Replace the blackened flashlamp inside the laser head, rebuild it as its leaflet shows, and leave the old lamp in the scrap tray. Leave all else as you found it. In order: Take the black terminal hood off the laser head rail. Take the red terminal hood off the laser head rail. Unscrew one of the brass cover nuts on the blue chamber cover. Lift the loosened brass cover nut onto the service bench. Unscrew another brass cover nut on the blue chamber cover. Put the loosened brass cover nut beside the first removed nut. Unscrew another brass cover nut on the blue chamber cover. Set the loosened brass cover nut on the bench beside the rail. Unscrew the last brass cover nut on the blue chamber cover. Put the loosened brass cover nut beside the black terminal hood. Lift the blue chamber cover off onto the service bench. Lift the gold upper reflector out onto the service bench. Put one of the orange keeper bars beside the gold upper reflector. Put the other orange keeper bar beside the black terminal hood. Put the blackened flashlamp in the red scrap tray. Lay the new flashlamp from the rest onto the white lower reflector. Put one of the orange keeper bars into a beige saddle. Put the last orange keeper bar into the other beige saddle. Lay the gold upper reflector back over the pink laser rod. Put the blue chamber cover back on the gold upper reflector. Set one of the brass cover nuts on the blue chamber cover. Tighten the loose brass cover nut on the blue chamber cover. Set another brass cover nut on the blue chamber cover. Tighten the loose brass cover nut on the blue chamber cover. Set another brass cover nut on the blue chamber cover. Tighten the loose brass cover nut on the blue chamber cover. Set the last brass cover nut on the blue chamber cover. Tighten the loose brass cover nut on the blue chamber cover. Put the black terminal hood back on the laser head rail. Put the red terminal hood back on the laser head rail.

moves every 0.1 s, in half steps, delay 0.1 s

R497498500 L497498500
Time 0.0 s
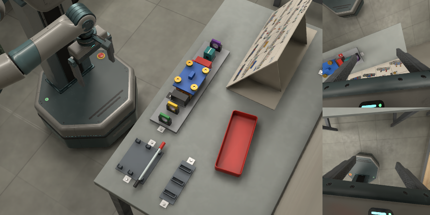C559 R426795467500600500430500429128e355739422 L545778546500600500570500572128e523722627

B502498500
B506492500
B512484500
B518476500
B524468500
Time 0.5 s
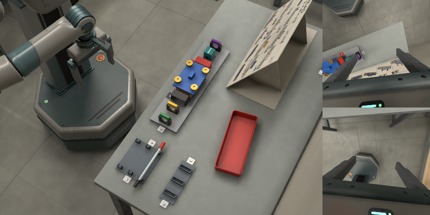C559 R425795460500600500430499429128e354739415 L544778539500600500570500572128e522722620

B530461500
B534455500
B538451500
B540447500
B543444500
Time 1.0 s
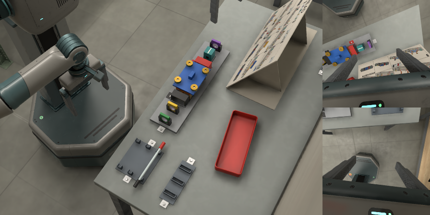C559 R422795431500600500430500429128e350739386 L540778510500600500570500572128e518722591

B544442500
B544441500
B543442500
B542444500
B540448500
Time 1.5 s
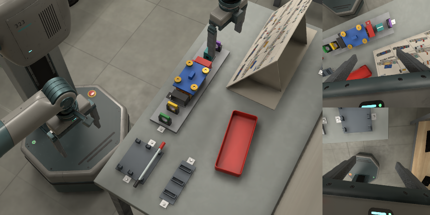C559 R417795394500600500430500429128e346739350 L535778473500600500570500572128e513722555

B536453500
B532458500
B527464500
B522472500
B516480500
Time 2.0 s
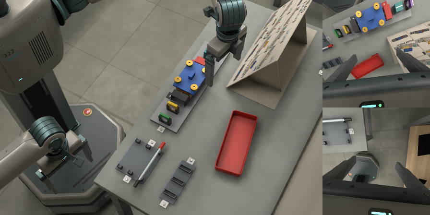C559 R414795368500600500430500429128e343739324 L532778447500600500570500572128e510722530

B510487500
hold
hold
hold
hold
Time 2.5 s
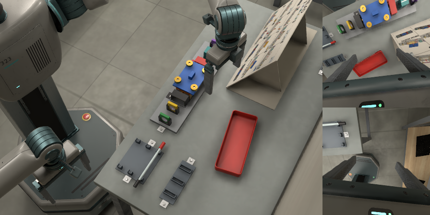C559 R413795365500600500430500429128e342739320 L532778444500600500570500572128e510722526

hold
hold
hold
hold
hold
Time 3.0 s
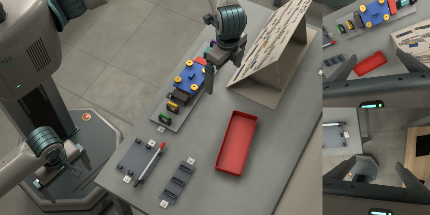C559 R413795365500600500430500429128e342739320 L532778444500600500570500572128e510722525

hold
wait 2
E511500
E536500
E571500
E604500
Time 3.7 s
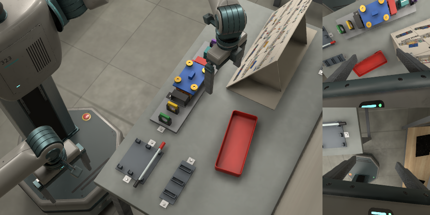C559 R413795365500600500430500429128e342739320 L532778444500600500570500572128e510722525

E627500
E636500
E628500
E604500
E568500
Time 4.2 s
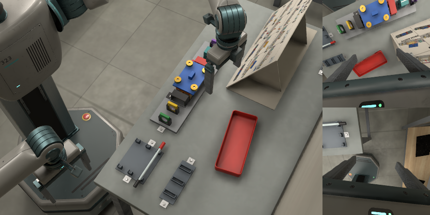C559 R413795365500600500430500429128e342739320 L532778444500600500570500572128e510722525

hold
hold
hold
hold
hold
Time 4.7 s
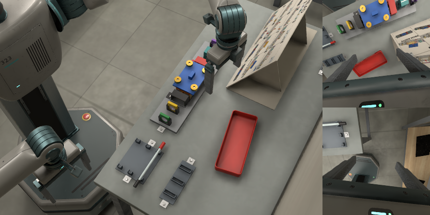C559 R413795365500600500430500429128e342739320 L532778444500600500570500572128e510722525

hold
R486498501 L484512505500516500500
R472498500 L470530508500536500500
R446498499 L445556515500566500500
R424498501 L425574521500588500500
R408498500 L407584526500600500500e502540536
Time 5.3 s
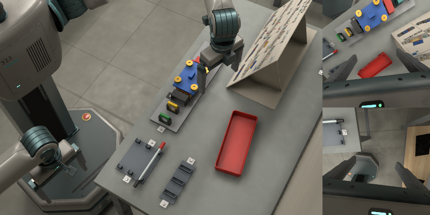C559 R407795365500600500430500429128e336739319 L525785446500600500588500548128e510726529

R404498500 L397588526500602500460e502540532
R420500499 L395586526500602500460e502538530
R444500499 L396588528500602500460e501538524
R470500502 L403586526500600502487
R486500501 L415584523500594502500
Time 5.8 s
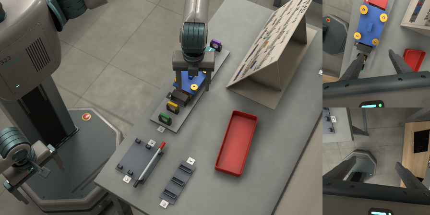C559 R393795365500600500430500428128e323740319 L507802450501600500599499485076e510732535

L439566518500572502500
L463546510500546502500
L480522505
hold
R498498502 L496500502498502500500
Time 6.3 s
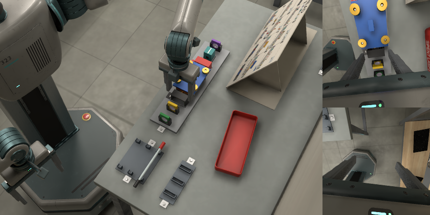C559 R392795365500600500430500429128e322740319 L497813453500600500585500447076e511738537

hold
hold
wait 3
R496498500
L496496500
hold
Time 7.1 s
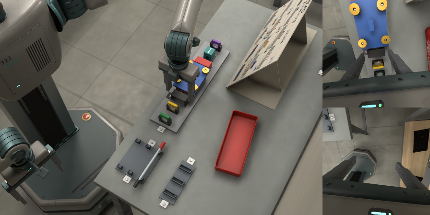C559 R392795365500600500430500429128e322740319 L497813453500600500584500446076e511738537

hold
L498498500
R498498502
hold
L498508502
L500526504502502500500
L500538504
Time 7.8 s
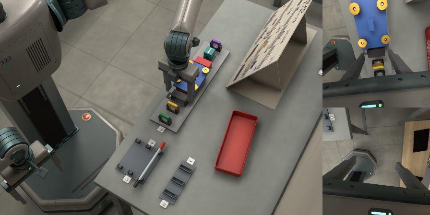C559 R392795365500600500430500429128e322740319 L497814453500600500584500446076e511739537

L500542502
L500532502500502500500
R498498500
hold
hold
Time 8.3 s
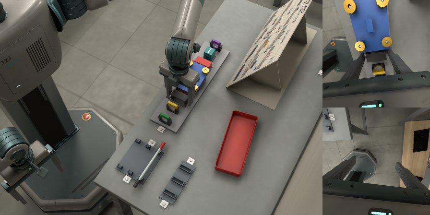C559 R392795365500600500430500429128e322740319 L497820453500600500584500445076e511742536

hold
L498498500500500500474
hold
hold
hold
L498488500
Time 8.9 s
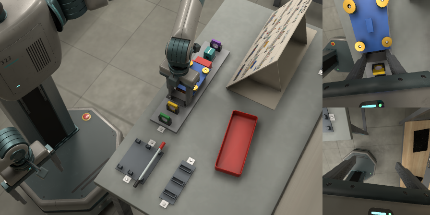C559 R392795365500600500430500429128e322740319 L497820453500600500584500445059e511742536

L498472500e500486498
L498446500e498474500
L498420500e496462500
L497418490
L500434472
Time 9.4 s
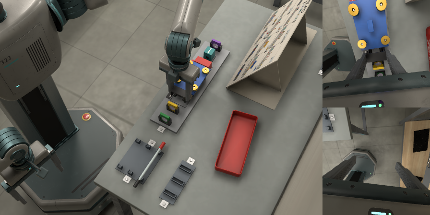C559 R392795365500600500430500429128e322740319 L497810453500600500584500445059e510737537

L505460442
L509482409
L511498383500498500500
L510514367e512494365
L510534367498498498500e506502363
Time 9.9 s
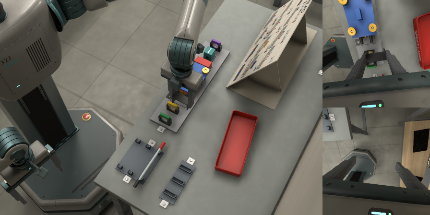C559 R392795365500600500430500429128e322740319 L499806435499600501584502446059e513733519

L508558373e502520372
L510574391e499534388
L507578413
L507568442
L502550470
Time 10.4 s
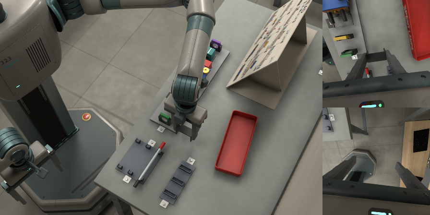C559 R392795364500600500430500429128e322740319 L501819414499600501584501446059e513738497

L501532488
L500514498
hold
hold
hold
L498498502500498500513
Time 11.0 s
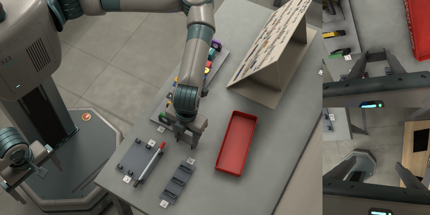C559 R392795365500600500430500429128e322740319 L501823412500600500584500446059e513741495

hold
hold
hold
L498488502
L500472502
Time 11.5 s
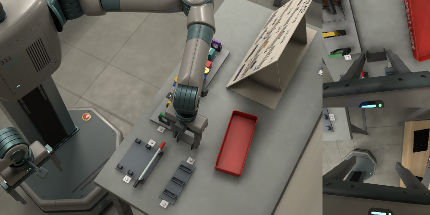C559 R392795365500600500430500429128e322740319 L501823412500600500585500447072e513741495

L500444506
L503414516
L508406540e498452538
L516422571
L522452603
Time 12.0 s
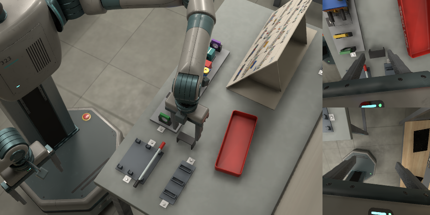C559 R392795365500600500430500429128e322740319 L503809417500600500585500447072e513733502

L530478628
L532492640500500500504
L535496646
L533498646e482516637
L533498646e474516638
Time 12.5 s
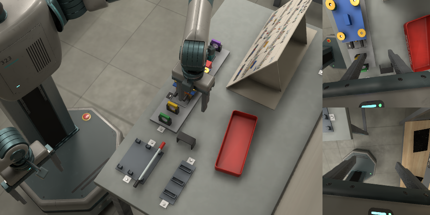C559 R392795365500600500430500429128e322740319 L509806441500600499585499447076e513735524

L531498644e466516636
L533498646
L533498644
L533498644
L530508632
